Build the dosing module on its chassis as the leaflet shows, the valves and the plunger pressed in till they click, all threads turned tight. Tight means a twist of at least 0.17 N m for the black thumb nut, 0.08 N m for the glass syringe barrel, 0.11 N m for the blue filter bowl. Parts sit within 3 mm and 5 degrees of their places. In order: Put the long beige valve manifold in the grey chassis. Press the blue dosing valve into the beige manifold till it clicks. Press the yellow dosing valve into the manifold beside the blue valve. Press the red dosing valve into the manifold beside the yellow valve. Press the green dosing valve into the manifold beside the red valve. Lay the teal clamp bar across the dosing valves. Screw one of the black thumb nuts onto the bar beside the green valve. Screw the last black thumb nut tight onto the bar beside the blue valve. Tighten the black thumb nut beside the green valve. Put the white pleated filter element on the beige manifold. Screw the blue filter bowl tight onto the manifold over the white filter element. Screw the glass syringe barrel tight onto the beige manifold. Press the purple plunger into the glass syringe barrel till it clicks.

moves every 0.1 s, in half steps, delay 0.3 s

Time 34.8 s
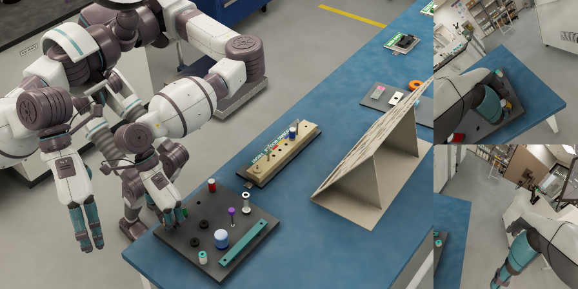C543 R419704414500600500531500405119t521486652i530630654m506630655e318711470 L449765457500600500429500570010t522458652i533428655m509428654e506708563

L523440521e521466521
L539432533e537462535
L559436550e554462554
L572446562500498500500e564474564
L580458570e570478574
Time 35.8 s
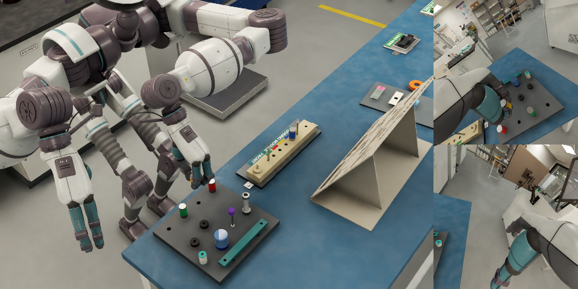C543 R419704414500600500531500405119t521486652i530630654m506630655e318712470 L475741480500600499428501569010t522459653i533428655m509429654e528697586

L588494573e553504594
L588498573502498500500e549508596
L586498573e545510597
L584500575e541510601
L584506575e535510601
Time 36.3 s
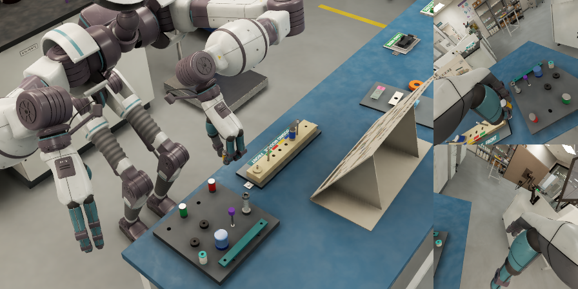C543 R419704414500600500531500405119t521486652i530630654m506630655e318712470 L495740497500600499427501568010t522459653i533428655m509429654e542697610

L586506575500498500500e531512605
L584514575e525518601
L584518573t501478492e521520603
L582528569502498500500e517524599
L576536566e513528596
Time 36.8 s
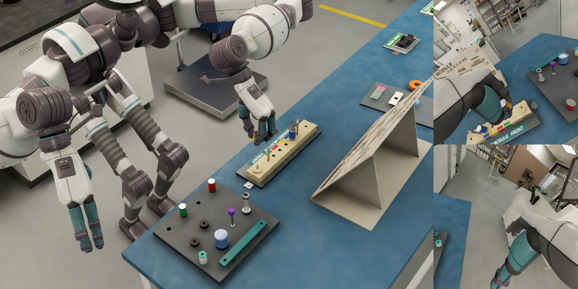C543 R419704414500600500531500405119t521486652i530630654m506630655e318711470 L517741516500600499426501568010t522459653i533428655m509429654e551701636

L560546554e508530576
L545550539e504528558
L527550523e503528536
L514542510e501522518
L504528504e500510506
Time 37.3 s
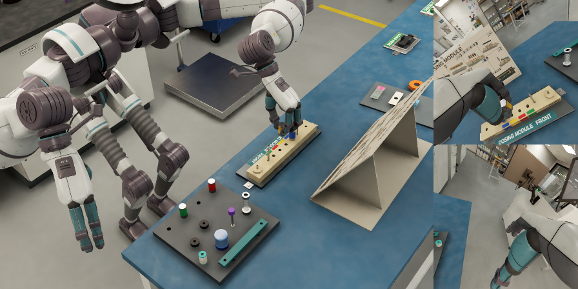C543 R419704414500600500531500405119t521486652i530630654m506630655e318712470 L534751532500600500426500567010t521458652i533428655m509428654e554708658

L500516502
L500504500
hold
hold
hold
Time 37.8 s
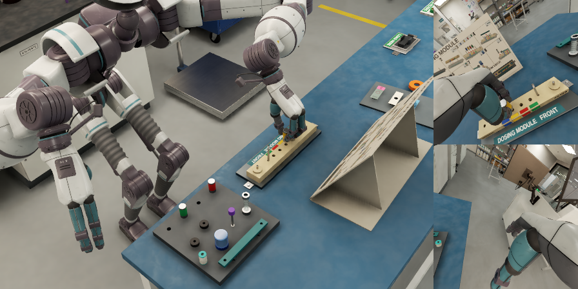C543 R419704414500600500531500405119t521486652i530630654m506630655e318711470 L536758533500600500426500567010t521458652i533428655m509428654e554711660

hold
L502506498
L502512498
L502514498
L500512498
L500510500
L500508502
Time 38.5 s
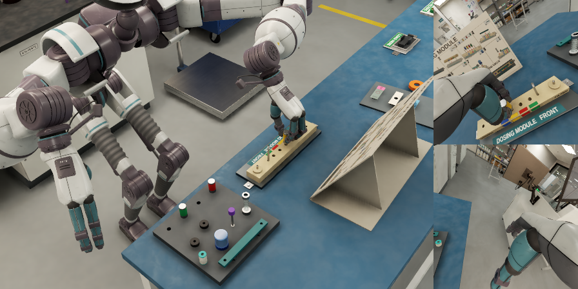C543 R419704414500600500531500405119t521486652i530630654m506630655e318711470 L536760533500600500426500567010t521458652i533428655m509428654e555712660

hold
L500508500
hold
hold
L502512500
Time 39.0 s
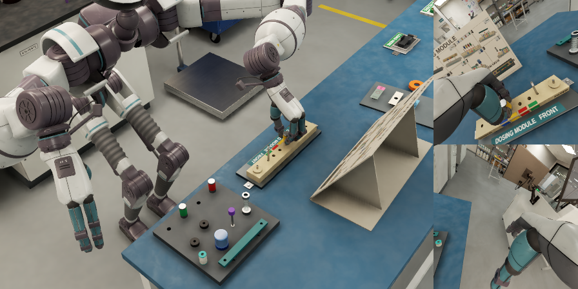C543 R419704414500600500531500405119t521486652i530630654m506630655e318711470 L536760533500600500426500567010t521458652i533428655m509429654e555712660

L502516500
L500522500
L500526500
L500528500
L500532500t503477492i498513495
hold
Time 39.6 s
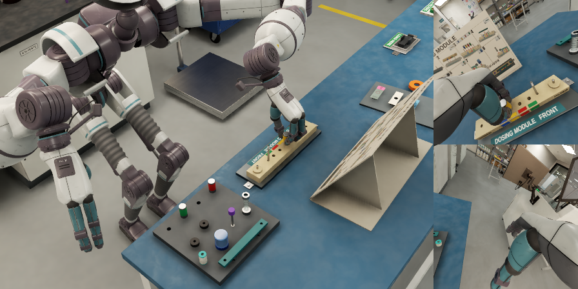C543 R418704414500600500531500405119t521486652i530630654m506630655e318711470 L536761533501600500426501567010t521459652i533428655m508429654e555713660

hold
L500522500500500502500
hold
hold
L500508500
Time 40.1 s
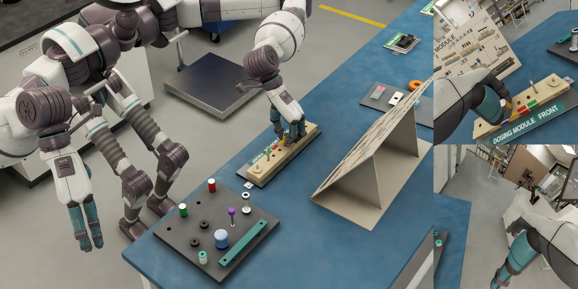C543 R418704414500600500531500405119t521486652i530630654m506630655e318711470 L536762533501600500426501567009t521459652i534429654m508429654e555714660

L500494500
L500492500
hold
hold
hold
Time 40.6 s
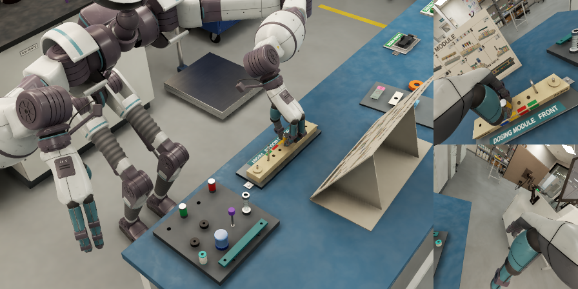C543 R419704414500600500531500405119t521486652i530630654m506630655e318711470 L536762533500600500426500567009t521459652i534429654m508429654e555714661

L498498500t502486496i498508497m500506497
L500502500t500498500i500501500m500501500e500494500
Lt500501500i500499500m500499500
hold
Lt500500499i500499500m500499500
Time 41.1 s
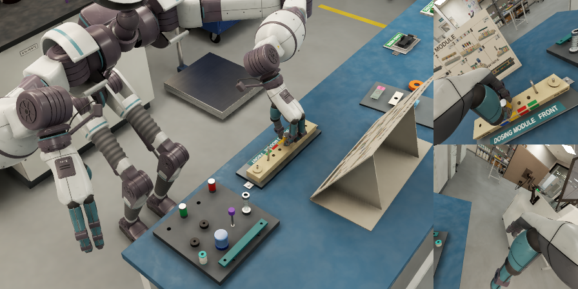C543 R419704414500600500531500405119t521486652i530630654m506630655e318712470 L536762533500600500426500567010t521459652i534428655m509429654e555714661

Lt500500499m500499500
Lt500504500i500496500m500496500
Lt500508500i500489499m500488499
Lt501510501i499487499m500486500
Lt501506501i499492500m500492500
L500496500t500501501
